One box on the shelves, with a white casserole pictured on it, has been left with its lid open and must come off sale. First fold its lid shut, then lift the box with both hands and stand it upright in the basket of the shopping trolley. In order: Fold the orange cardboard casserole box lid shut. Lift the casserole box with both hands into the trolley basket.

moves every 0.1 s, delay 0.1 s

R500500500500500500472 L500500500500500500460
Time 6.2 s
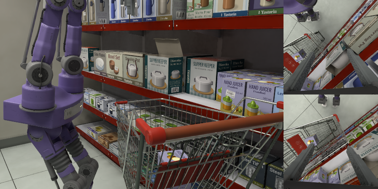C513 R486476597500600500519500598080e406460565 L473457674500600500519500598080e408457646

R501502501499498499500 L502502499500499499460
R503504502498495498500 L504504499501498496460
R506507503497490495500 L507509498502497492500
R509512505496485492500 L511513497503495488460
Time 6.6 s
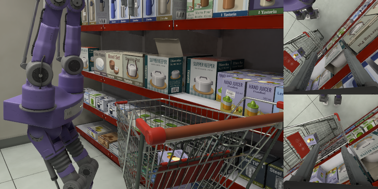C513 R488477598502600498513502599052e405460565 L475458673504600501517498599059e406457644

R512515508494481490500 L514517496504494485460
R514516509493479489500 L517519495504493483460
R515517510492478488500 L518519495504492482500
R515517510492477488500 L518519495504492482500
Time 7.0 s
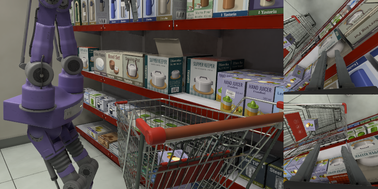C513 R494485602522597491481513597052e397458562 L482467671529595509503489599005e385458636

R515517510493477489500 L518519495504493482500
R515517510493477489500 L517518495504493482500
R515517511493477488500 L517518496504492482500
R515516511493477488500 L517517496505492482500
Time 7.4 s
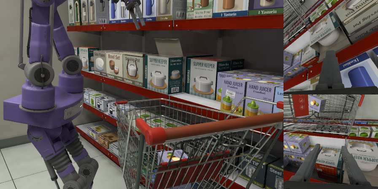C513 R501492606542591491452530583052e390457558 L490476669552583519488485598000e368462634

R515516512493477488500 L515516496504493483500
R515517512492477488500 L514516496504493484500
R514517512492477488500 L514515497504494485500
R514516512493477489500 L513513497503494486500
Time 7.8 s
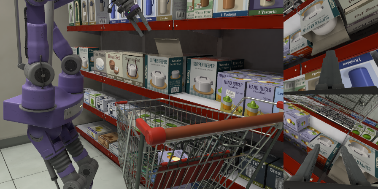C513 R507500611559581499434549557052e385457554 L496483667568566530474483595000e356467641

R514516513493478489500 L511512497503494487500
R514516513493478488500 L511512497503495488500
R513516513493477488500 L511513497503495488500
R513516513493477489500 L511513497503494487500
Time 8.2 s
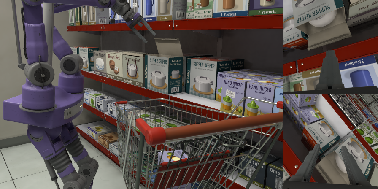C513 R513507617570570513430566527052e382457553 L501488666577551539464485592000e351470649

R513516513493477489500 L512513497503493486500
R512517513493477489500 L513513497503493485500
R512516513493478489500 L513514496504493484500
R511515512493478489500 L513515496504493483500
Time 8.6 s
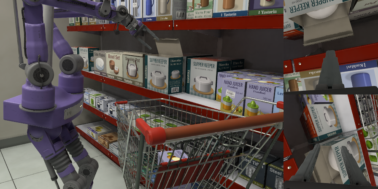C513 R519514623574560531438578495052e384457554 L507494664582531549451490587000e355468657

R509514511493480490500 L513515496504493484500
R508513510494483491500 L512514496504493485500
R507510508496487493500 L509511496503495488500
R504506505497491495500 L506508498501497492500
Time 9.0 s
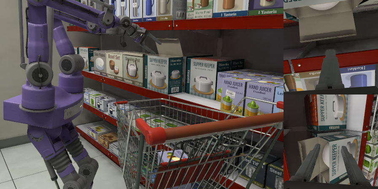C513 R522519627572554543451584476052e387457556 L511500663581511557442497582000e365463658

R501503503498495497500 L502504499501498495500
hold
L500501500
hold
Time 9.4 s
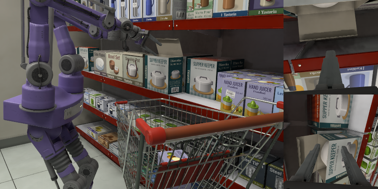C513 R523521628571553547456585471052e389457557 L512501662580505559441500580000e372461657

hold
L505500503
L512500508
L522499515
L530499521
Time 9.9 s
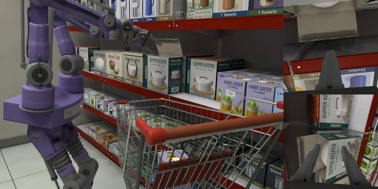C513 R523521628571553547456585471052e389457557 L516501665580505559441500580000e376459653

L535500523
L535500524
L534500524499500500500
L533501523
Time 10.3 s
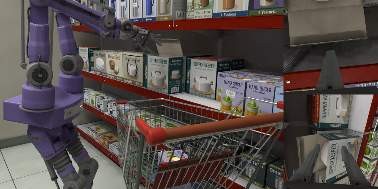C513 R523521628571553546456585471052e389457557 L531501675580505560440500580000e389457646

L522505515499500502500
L506511503498500504500
L492517494495500507500
L484521489491500511500
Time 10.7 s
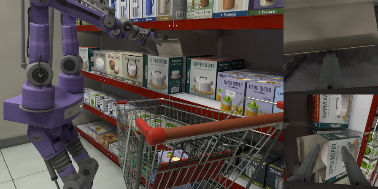C513 R523521628571553546456585471052e389457557 L539504680580508560440500580000e395456645

L482524488489500514500
L483527489488500516500
L486528490487500517500
L488527492487500517500
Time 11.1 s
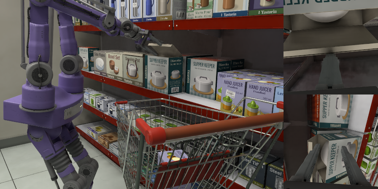C513 R523521628571553547456585471052e389457557 L531516674575536556440500580000e387457646

L491526494488500515500
L494525496490500513500
L497521497493500509500
L498516498497500505500
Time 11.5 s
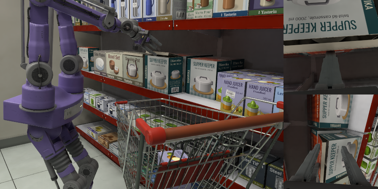C513 R523521628571553547456585471052e389457557 L527527672565559548440500580000e389457645

L499512500499500502500
L500509500
L500506501
R501500500
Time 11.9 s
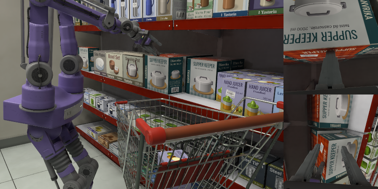C513 R523520628571553547456585471052e389457557 L527530672563561547441500580000e390457645

hold
hold
L501504501499499500500
R504502503499500502500 L498500501496497499500
R507503505498499503500 L494495501493494498500
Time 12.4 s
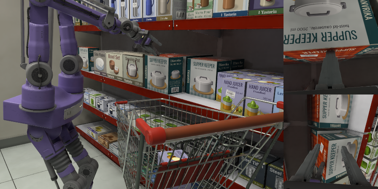C513 R523521628571553546456585471052e390457558 L526530671564561547440501580000e389457645

R509505507497499504500 L489489504489489496500
R511506508497500505500 L484487506486484493500
R512507509497500505500 L481491510483481491500
R512507509496500506500 L479497514480479490500
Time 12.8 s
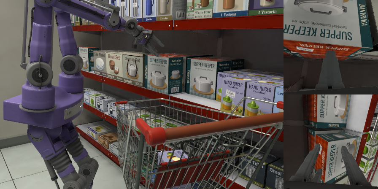C513 R527523630567559545451581467052e395457560 L522526673560565547429516568000e385457645

R512507509496500506500 L479499516479478490500
R512507509496500505500 L479499516479478490500
R512507509496500505500 L479500515480478490500
R512507509497500506500 L479500515480478490500
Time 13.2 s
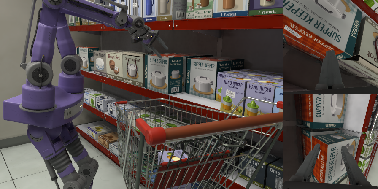C513 R532526634562567541445575463052e403459564 L513525680555571544417544533000e377459642

R512507509497500506500 L481501517480478491500
R512507509496500505500 L484503518480479491500
R512507509496500505500 L488505519481480491500
R512506509497500505500 L491506519483481491500
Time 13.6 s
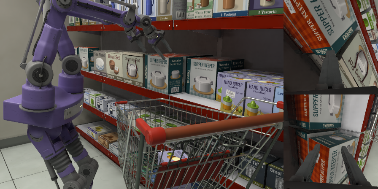C513 R539529639555575537438567459052e414464570 L504526688551577538422560483000e374460635

R510505507497500504500 L493506516486485493500
R507504505498500503500 L495505512490489495500
R503502502499500502500 L497502506495494498500
hold
